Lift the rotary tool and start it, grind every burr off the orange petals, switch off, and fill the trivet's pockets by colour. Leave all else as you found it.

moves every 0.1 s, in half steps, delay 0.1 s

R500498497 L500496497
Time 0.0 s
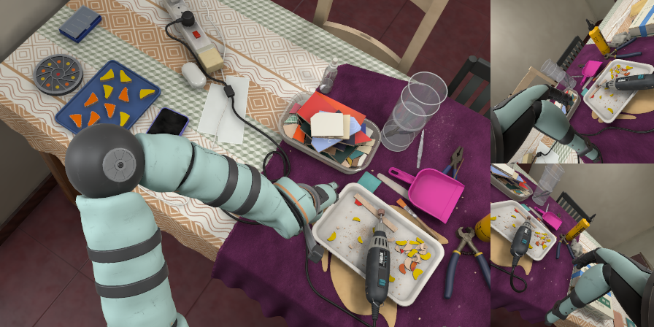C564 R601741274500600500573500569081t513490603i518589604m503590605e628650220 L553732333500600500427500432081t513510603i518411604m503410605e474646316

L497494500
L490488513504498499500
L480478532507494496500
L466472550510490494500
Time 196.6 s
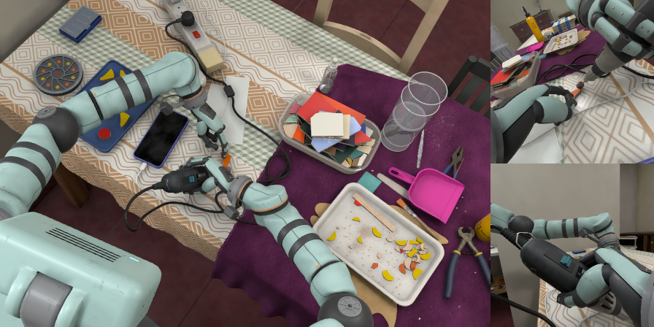C564 R491768366415553496477470593026t509515605i517557607m502551605e562728285 L501786396481592465404490526000t528434579i523411603m505467554e427740378

Li496508503
Li496507503
hold
Li495505502
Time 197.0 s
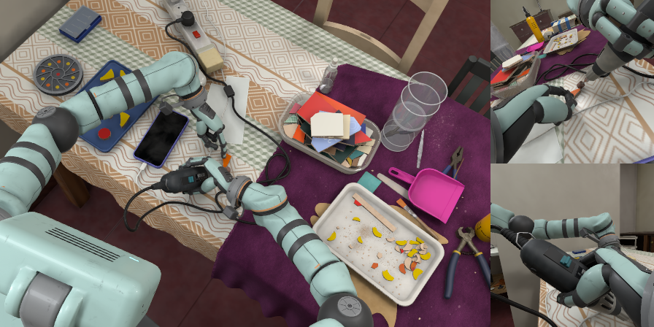C564 R491768366415553496477470593026t509515605i517557607m502551605e562728285 L501786396481592465404490526000t528434579i524409603m505467554e427740378

Li494508502
hold
hold
Li494508502
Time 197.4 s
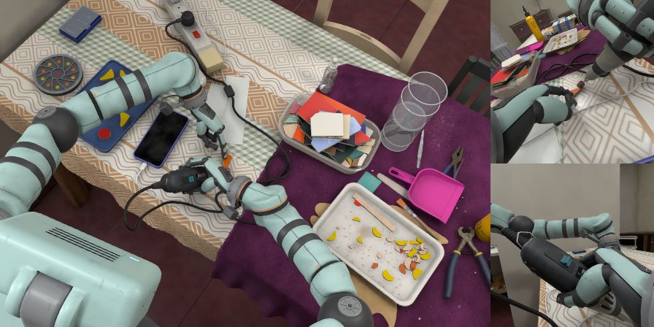C564 R491768366415553496477470593026t510515605i517557607m502551605e562728284 L501786396481592465404490526000t528434579i525407602m505467554e427740378

R500498500 Li494507502
Li494508502
Li493509502
hold
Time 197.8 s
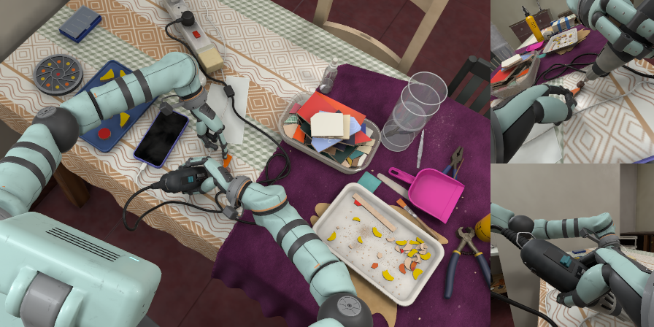C564 R491768366415553496477470593026t510515605i517557607m502551605e562728285 L501786396481592465404490526000t528434579i525407602m505467554e427740378

R503496500 Li493510503
hold
Li493510503
hold
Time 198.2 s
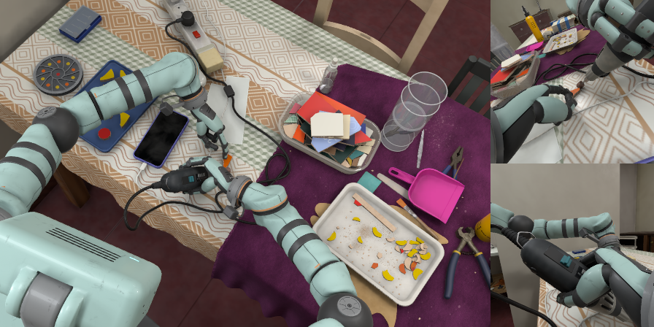C564 R491768366415553496477470593026t510515605i517557607m502551605e561728285 L501786395481592466404490526000t528434579i525407601m505467554e427740378

hold
Li493511504
hold
hold
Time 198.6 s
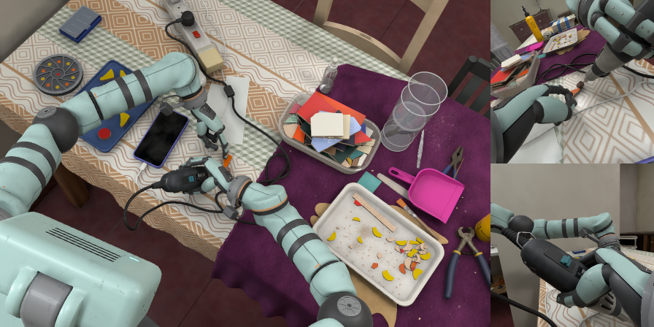C564 R491768366415553496477470593026t510515605i517557607m502551605e561728285 L501786395481592466404490526000t528434579i524407602m505467554e427740378

hold
hold
hold
R501496502 Li493510503
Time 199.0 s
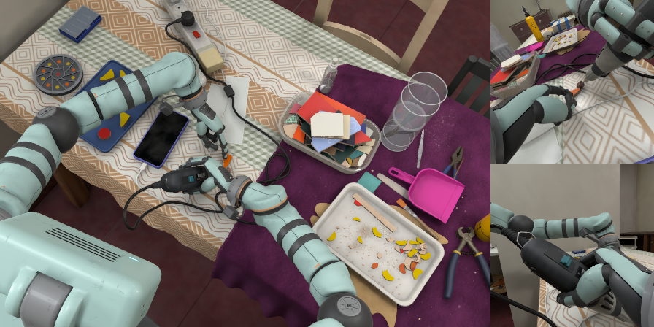C564 R491768366415553496477470593026t510515605i517557607m502551605e561728285 L501786395481592466404490526000t528434579i524407602m505467554e427740378

R501496502500502500500
R498496501
R498496501500502500500 Li493511503
R498496501500502500500 Li493510503
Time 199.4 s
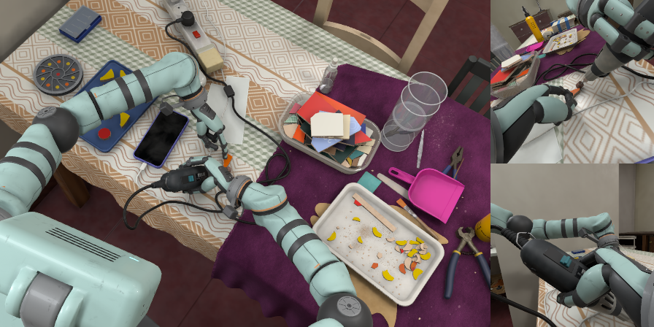C564 R491768366415553497478470593026t510515605i517557607m502551605e561728285 L501786395481592466404490526000t528434579i524407602m505467554e427740378

R498496501499504498500
hold
R501494502502502499500
R500496503
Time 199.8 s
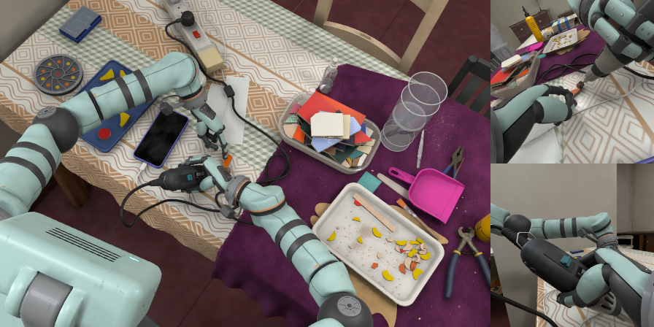C564 R490768367415553499480470593026t510515605i517557607m502551605e562728285 L501786395481592466404490526000t528434579i524407602m505467554e427740378

R498496501500504500500
R498496501 Li494511502
R498496501500502500500
R498496501500502500500
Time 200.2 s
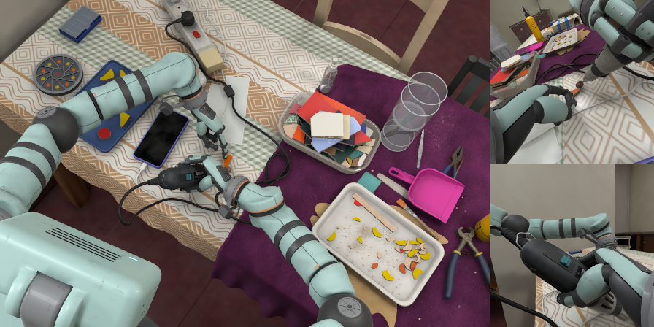C564 R490768367415553501482470594026t510515605i517557607m502551605e562728284 L501786395481592466404490526000t528434579i524407602m505467554e427740378

R498496501500504500500 Li494512503
hold
R501496502500502500500
R501496502 Li494512503
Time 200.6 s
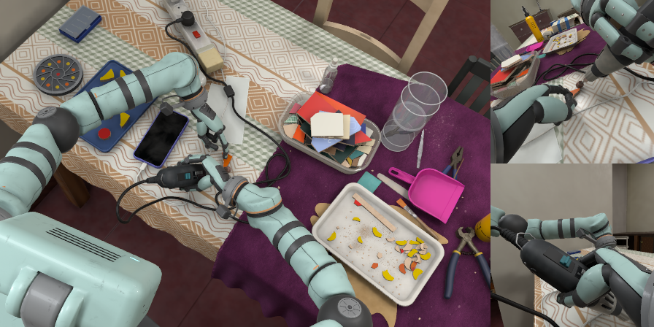C564 R489768368415553503484470594026t510515605i517557607m502551605e562729284 L501786395481592466404490526000t528434579i524407601m505467554e427740378

hold
hold
Li494512504
hold
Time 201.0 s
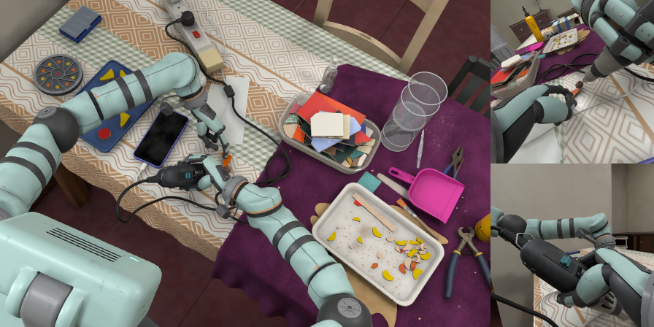C564 R490768368415553503485470594026t510515605i517557607m502551605e561729284 L501786395481592466404490526000t528434579i524408601m505467554e427740378

R501496502
hold
Li494511504
hold
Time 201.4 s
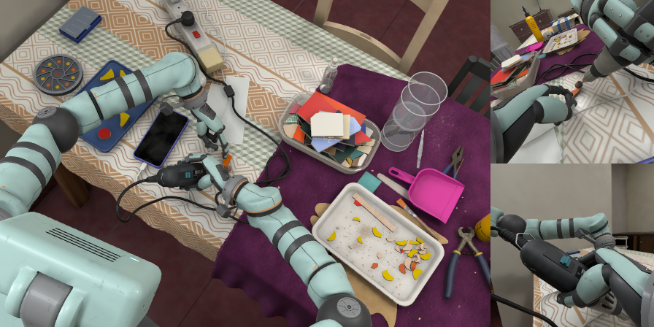C564 R490768368415553503485470594026t509515605i517557607m502551605e561729284 L501786395481592466404490526000t528434579i524408602m505467554e427740378

hold
Li494510503
R503496500 Li494512503
hold
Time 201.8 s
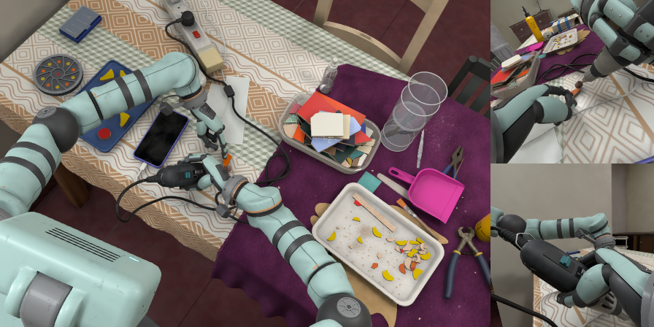C564 R490768368415553503485470594026t509515605i517557607m502551605e561729284 L501786395481592465404490526000t528434579i524408602m505467554e427740378

Li494511503
Li494510503
hold
R501496502
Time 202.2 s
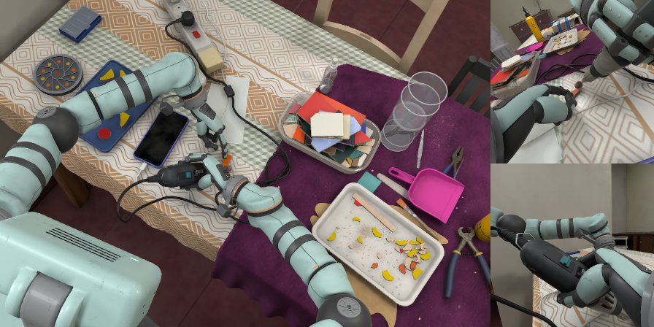C564 R490768368415553503485470594026t509515605i517557607m502551605e561729284 L501786395481592465404490526000t528434579i524408602m505467554e427740378

Li494509502
Li494510502
hold
hold
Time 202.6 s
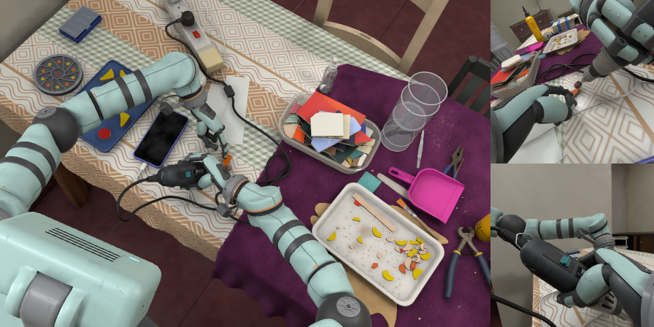C564 R490768369415553503485470594026t509515605i517557607m502551605e561729285 L501786395481592465404490526000t528434579i524407602m505467554e427740378

R502496499
R500496497500498500500 Li494511503
R502496496
R503496497500496500500
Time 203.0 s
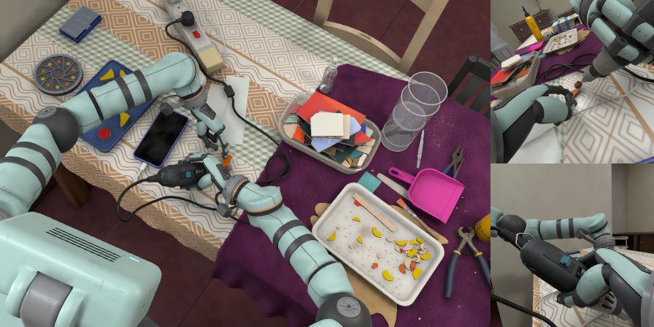C564 R490768368415553503484470594026t509515605i517557607m502551605e561729285 L501786395481592466404490526000t528434579i524408601m505467554e427740378

R503498497
R502498499499498498500
hold
Li494512504
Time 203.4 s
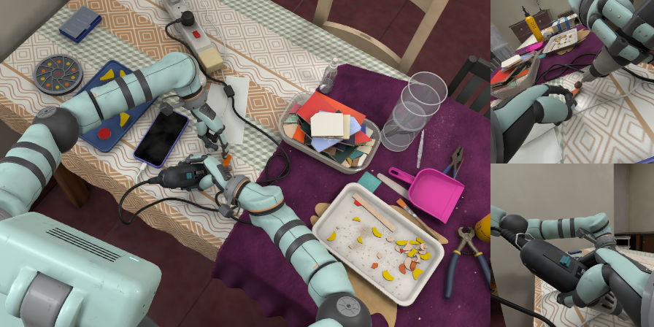C564 R490768368415553501482470594026t509515605i517557607m502551605e561728285 L501786395481592466404490526000t528434579i524408602m505467554e427740378

hold
Li494511504
hold
R501496502
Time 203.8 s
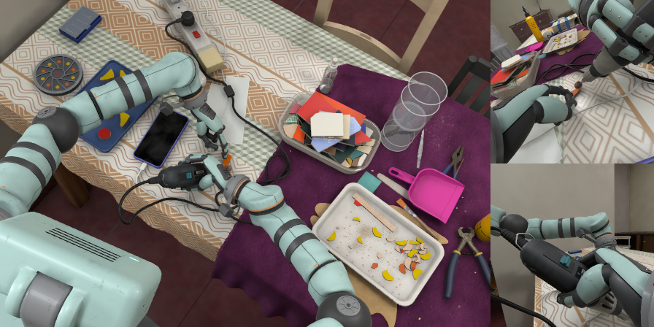C564 R490768368415553501482470594026t509515605i517557607m502551605e561728285 L501786395481592465404490526000t528434579i524408602m505467554e427740378

hold
hold
R502496499500498500500
R503496497 Li493511503
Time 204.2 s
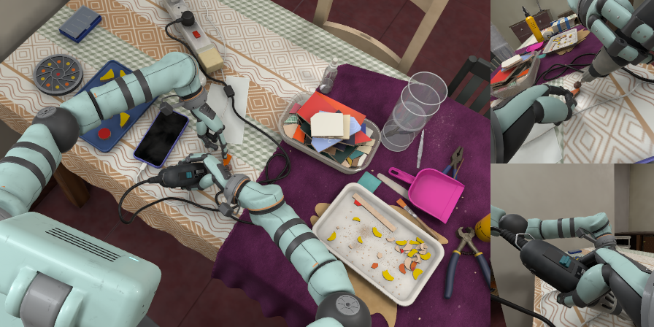C564 R490768368415553501482470594026t509515605i517557607m502551605e561728285 L501786395481592465404490526000t528434579i524408602m505467554e427740378

R503496497500498500500
R503496497500496500500 Li494511502
R503496497500496500500
R503496497500496500500 Li494510502
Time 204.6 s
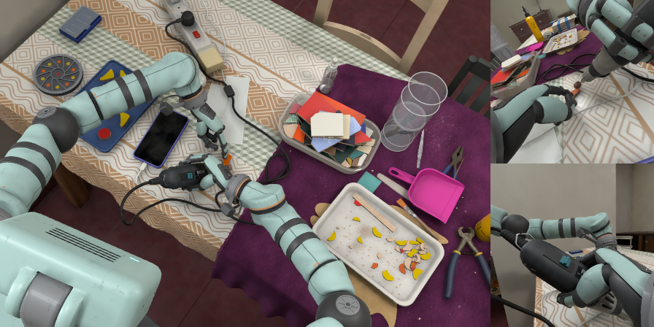C564 R491768368415553498480470593026t509515605i517557607m502551605e561728285 L501786395481592465404490526000t528434579i524408602m505467554e427740378

R503496497
R503496497500496500500 Li493511503
Li493512503
R503496497502496499500
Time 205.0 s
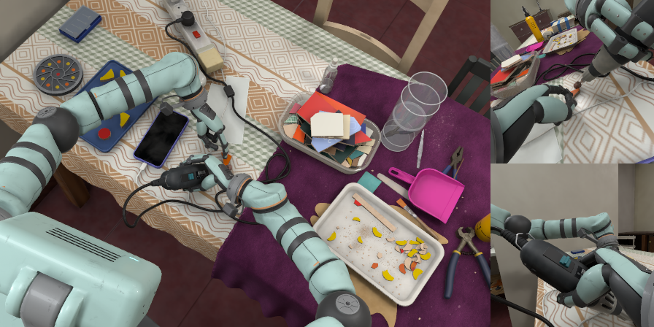C564 R491768367415553497478470593026t509515605i517557607m502551605e561728285 L501786395481592466404490526000t528434579i524408601m505467554e427740378

hold
R502498499500498500500
R502498499 Li494513504
R503496497500496500500
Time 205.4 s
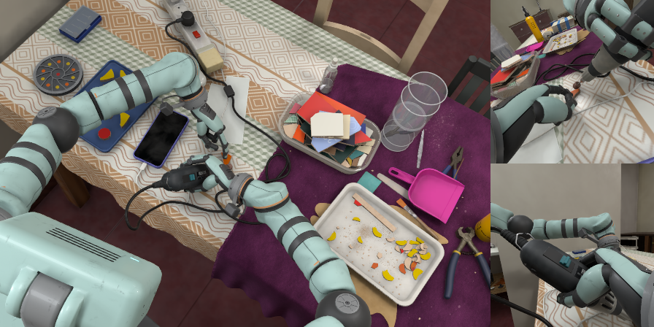C564 R491768367415553495476470592026t509515605i517557607m502551605e561728286 L501786395481592466404490526000t528434579i524408601m505467554e427740378

hold
Li494511503
R502496499499498498500
hold
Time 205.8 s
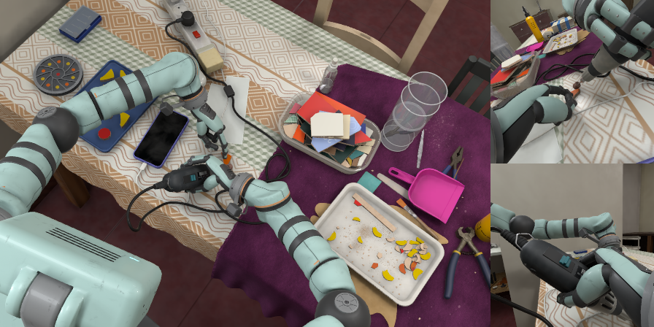C564 R492768367415553494474470592026t509515605i517557607m502551605e560727286 L501786395481592465404490526000t528434579i524408602m505467554e427740378

hold
R500498500
hold
hold
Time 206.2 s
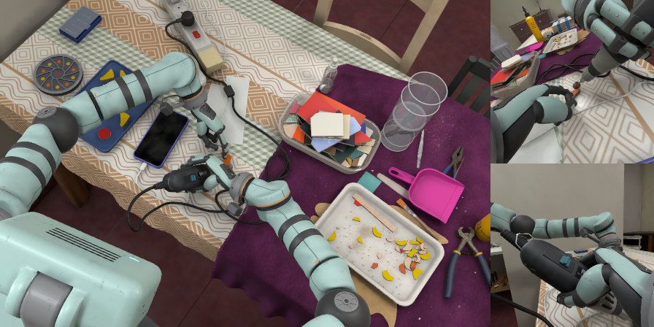C564 R492768367416553493473470592026t509515605i517557607m502551605e560727286 L501786395481592465404490526000t528434579i524408602m505467554e427740378

hold
R502496499500498500500
hold
R502496499500498500500
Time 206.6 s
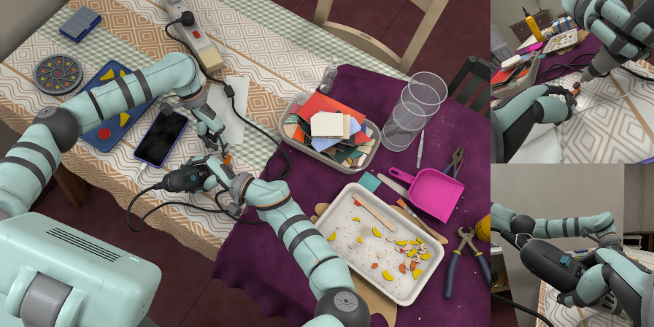C564 R492768366416553492473470592026t509515605i517557607m502551605e560727286 L501786395481592465404490526000t528434579i524408602m505467554e427740378

hold
R502496499500498500500
Li493511504
hold
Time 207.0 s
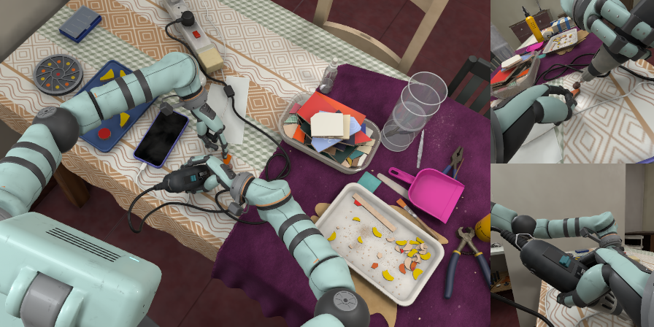C564 R492768366416553491472470591026t510515605i517557607m502551605e560727287 L501786395481592465404490526000t528434579i524408602m505467554e427740378

hold
R502498499500498500500 Li494510503
Li494511503
R503496500
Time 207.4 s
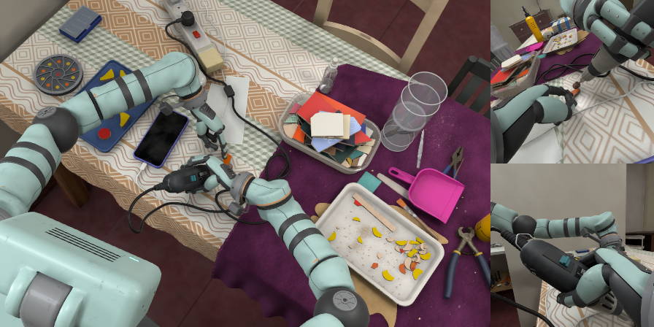C564 R492768366416553491471470591026t510515605i517557607m502551605e560727287 L501786395481592465404490526000t528434579i524408603m505467554e427740378

R503496500500498500500
hold
R502496499
hold
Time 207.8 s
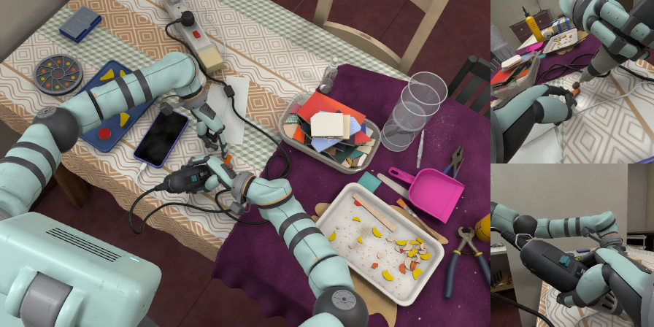C564 R492768366416553490470470591026t510515605i517557607m502551605e560727287 L501786395481592465404490526000t528434579i524408603m505467554e427740378

R503496500500498500500 Li494510502
hold
R502496499500498500500
Li493511502
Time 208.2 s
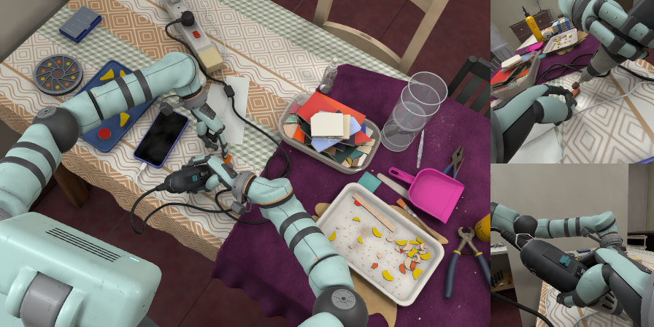C564 R493768366416553489470470590026t510515605i517557607m502551605e559727287 L501786395481592465404490526000t528434579i524408602m505467554e427740378

R502496499500498500500
hold
R502496499500498500500 Li494513503
R503496497500496500500
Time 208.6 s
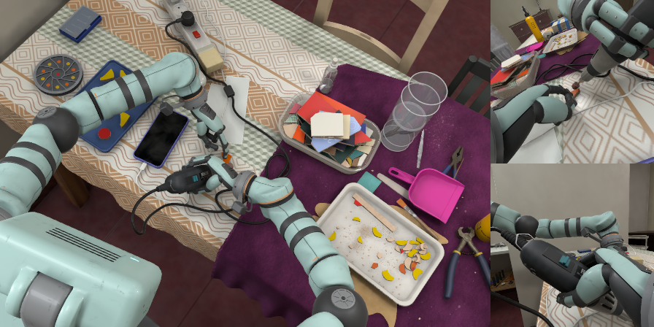C564 R493768366416553488469470590026t510515605i517557607m502551605e559727287 L501786395481592466404490526000t528434579i524408601m505467554e427740378

hold
R503498500502498499500
R503498500502496499500
R502496499
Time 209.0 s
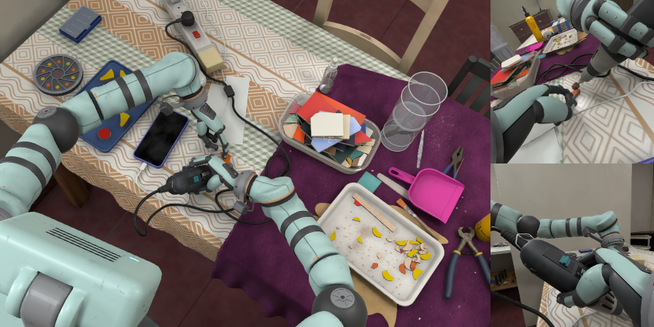C564 R493768366416553487467470589026t510515605i517557607m502551605e559727288 L501786395481592466404490526000t528434579i524409601m505467554e427740378

R503496497500498500500 Li494511504
R503496497500496500500
Li494512504
R503496500499498498500 Li494509503
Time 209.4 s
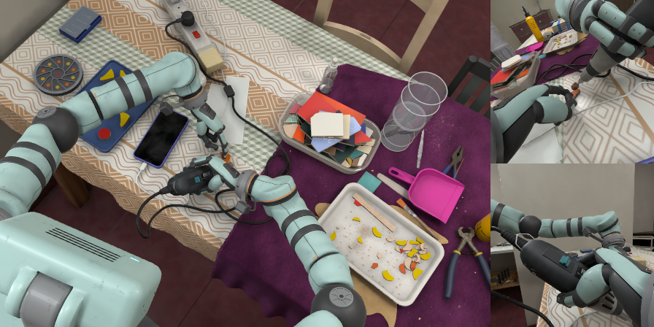C564 R494768365417553485465470588026t510515605i517557607m502551605e559727288 L501786395481592466404490526000t528434579i524409602m505467554e427740378

R504496499
R502496499500498500500
hold
Li494509502
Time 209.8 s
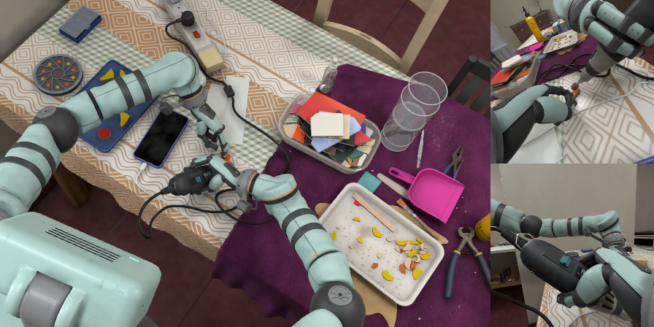C564 R494768365417553483463470588026t510515605i517557607m502551605e558726289 L501786396481592465404490526000t528434579i524409603m505467554e427740378

Li494508502
hold
hold
R503496497500498500500
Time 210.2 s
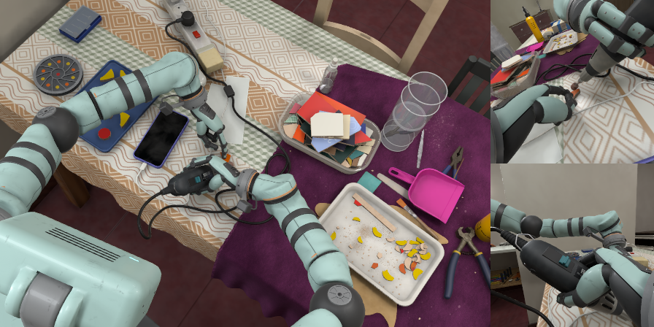C564 R494768365417553483463470588026t510515605i517557607m502551605e558726289 L501786396481592465404490526000t528434579i524409602m505467554e427740378

R503496497500496500500
R503496497500496500500 Li494507502
R503496497500496500500
R503496497500496500500
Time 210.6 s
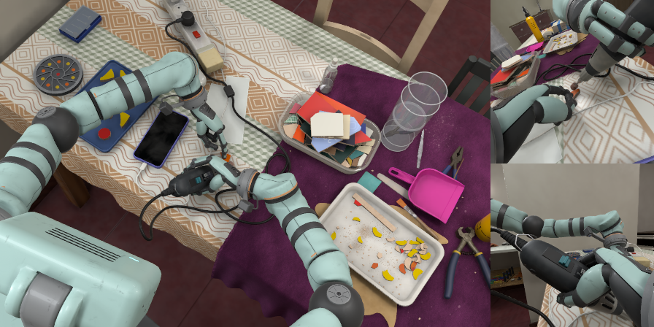C564 R494768365417553482462470587026t510515605i517557607m502551605e558726289 L501786396481592465404490526000t528434579i524409602m505467554e427740378

R503496497500496500500
hold
R503498497500496500500 Li494507502
R504498499
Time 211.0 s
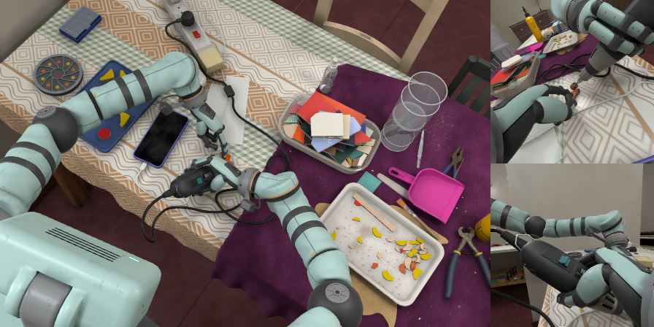C564 R495768364418553480459470586026t510515605i517557607m502551605e557726290 L501786396481592465404490526000t528434579i524408602m505467554e427740378

R504496499500498500500
R503496497500498500500
R503496497500496500500 Li494506502
hold
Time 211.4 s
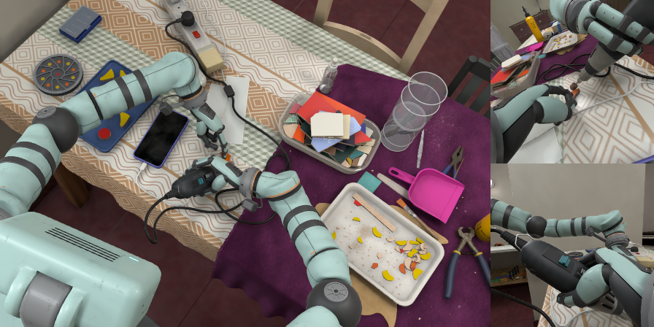C564 R495768364418553478457470585026t510515605i517557607m502551605e557726290 L501786396481592465404490526000t528434579i524408602m505467554e427740378

R503496500500496500500
R506496500500494500500
R507496499500494500500
R506496498500494500500
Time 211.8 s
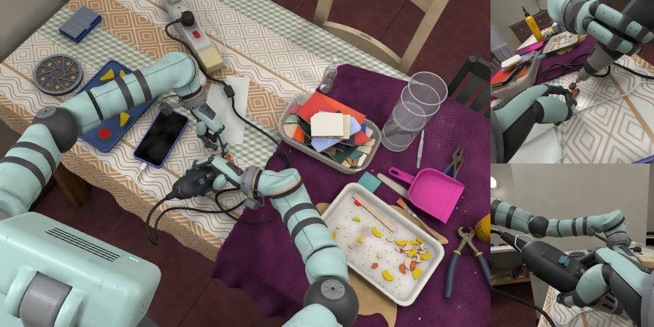C564 R496768364419553475455470584026t510515605i517557607m502551605e556726291 L501786395481592466404490526000t528434579i524407602m505467554e427740378

R506496498
R504496499500496500500 Li494508503
R503498500
Li494509503
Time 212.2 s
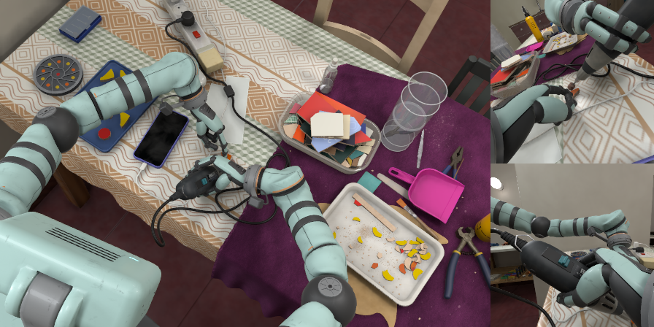C564 R497768364420553472452470582026t510515605i517557607m502551605e554726292 L501786395481592466404490526000t528434579i524407602m505467554e427740378

Li494508503
hold
Rt503514498
R501496502t504514498 Li493510502
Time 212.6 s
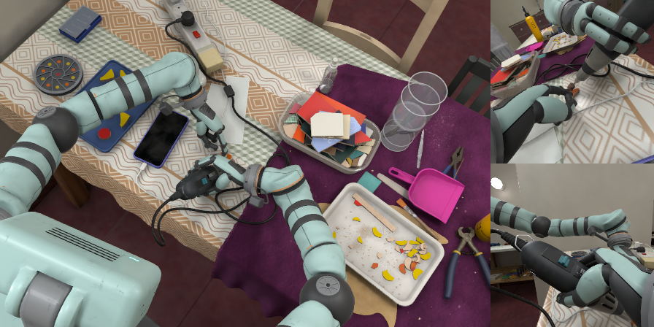C564 R497769364420553472452470582026t510515605i517557607m502550605e554726292 L501786396481592466404490526000t528434579i524406602m505467554e427740378

Rt505513498
hold
hold
hold
